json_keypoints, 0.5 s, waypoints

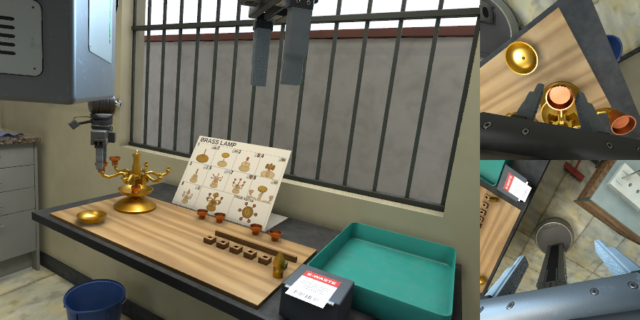R 350 -164 466, 0 0 -100, 0 -100 0, 110. L 41 650 175, 1 1 -100, 3 100 1, 52. Camera 215 -570 437, 24 95 -18, 97 -23 8
{"right": {"points": [350.0, -164.7, 585.9, 350.2, -99.5, 466.1, 350.2, -229.5, 465.8]}, "left": {"points": [40.2, 648.9, 295.1, 42.0, 686.1, 175.4, 40.0, 613.9, 174.7]}}

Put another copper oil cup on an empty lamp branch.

{"right": {"points": [350.4, -164.3, 586.0, 350.6, -99.1, 466.1, 350.4, -229.1, 465.8]}, "left": {"points": [40.2, 648.7, 301.3, 42.1, 689.7, 181.6, 39.9, 610.0, 180.9]}}
